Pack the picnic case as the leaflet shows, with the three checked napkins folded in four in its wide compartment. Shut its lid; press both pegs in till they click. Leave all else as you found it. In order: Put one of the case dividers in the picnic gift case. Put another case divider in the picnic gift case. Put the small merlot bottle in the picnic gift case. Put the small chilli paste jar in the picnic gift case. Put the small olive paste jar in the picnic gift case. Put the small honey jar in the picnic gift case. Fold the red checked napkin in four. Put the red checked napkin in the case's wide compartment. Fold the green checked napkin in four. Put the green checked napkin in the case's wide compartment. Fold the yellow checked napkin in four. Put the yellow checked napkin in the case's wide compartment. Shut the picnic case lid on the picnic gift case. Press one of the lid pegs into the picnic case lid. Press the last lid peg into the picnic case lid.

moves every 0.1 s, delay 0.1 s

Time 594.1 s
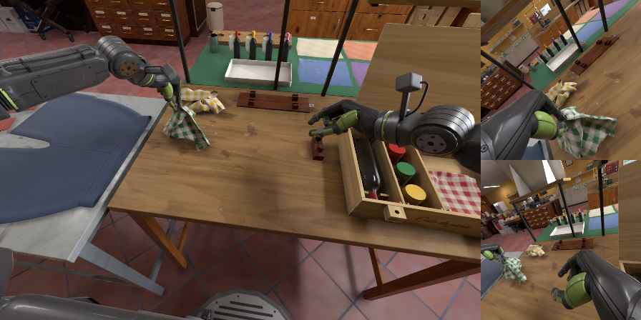C550 R542581349419558512514500599013t515528624i515567625m507544574r490540566l479539559e627556260 L450596386506600502468504405000t515462626i517448626m506455563r490457556l478458551e391543302 E508550

L512468490496498492500
L513465489495497491500e501489499
L514464488495497491500e501487498
L515464488495497491500
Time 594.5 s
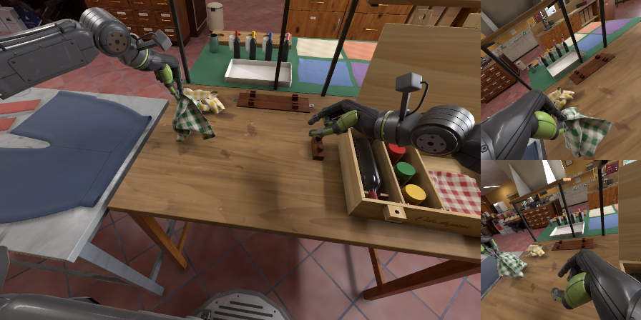C550 R542581349419558512514500599013t515528624i515567625m507544574r490540566l479539559e627556260 L456582382518598497472502404000t515462626i517448626m506455563r490457556l478458551e391539301 E508550

L516464488495497490500
R500499499 L516465488496497490500
L516466488497497490500
L516466488497498490500
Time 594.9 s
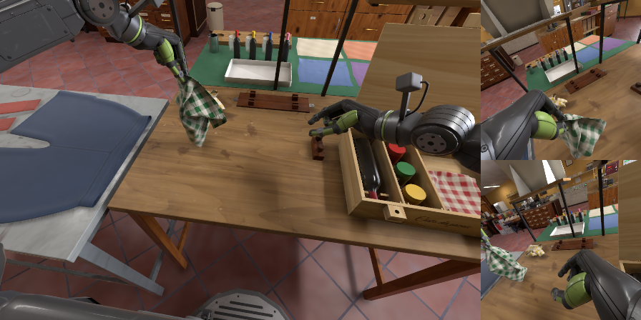C550 R542581349419558512514500599013t515528624i515567625m507544574r490540566l479539559e627555260 L463567377532594492477500403000t515462626i517448626m506455563r490457556l478458551e391535300 E508550

L516466488498498490500e502490499
L517467488498497490500e502491499
L518467487498497490500e502491499
L519467487498498489500e503490499
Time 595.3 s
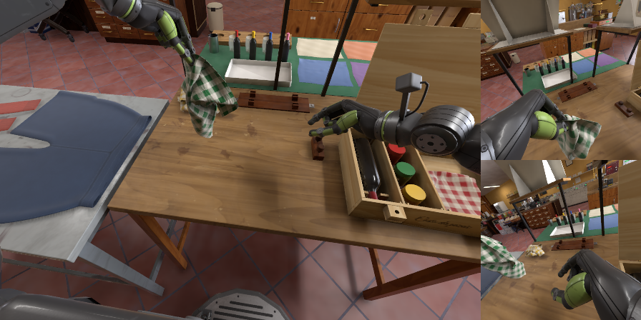C550 R542581349419558512514500599013t515528624i515567625m507544574r490540566l479539559e627556260 L471552372547588491481500402000t515462626i517448626m506455563r490457556l478458551e392531299 E508550

L519467487498498489500e503493500
L519469487498498490500e504493501
L517473489498498491500
L515477490499498492500
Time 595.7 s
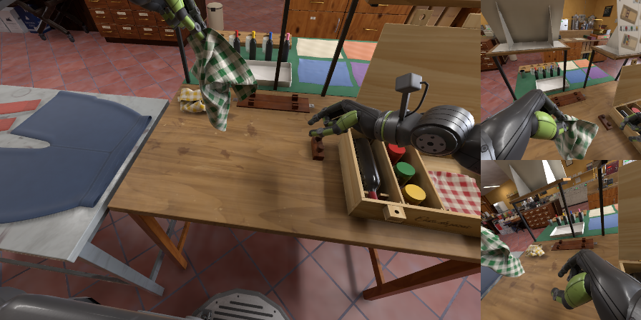C550 R542581349419558512514500599013t515528624i515567625m507544574r490540566l479539559e627556260 L480538367560579490484500401000t515462626i517448626m506455563r490457556l478458551e393528299 E508550

L511482492499499494500
L507487494499499496500
L503493497
L501498498
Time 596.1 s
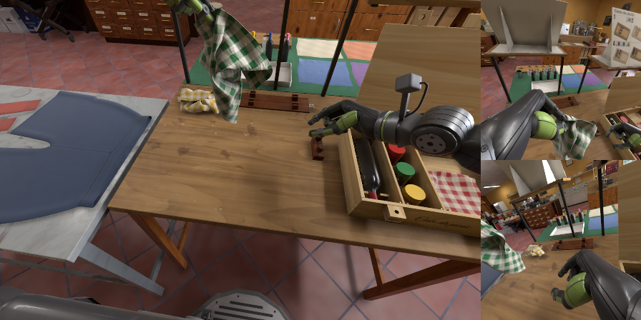C550 R542582349419558512514500599013t515528624i515567625m507544574r490540566l479539559e627556260 L485532364566574490486499401000t514462626i517448626m506455563r490457556l478458551e394526299 E508550

hold
hold
hold
hold
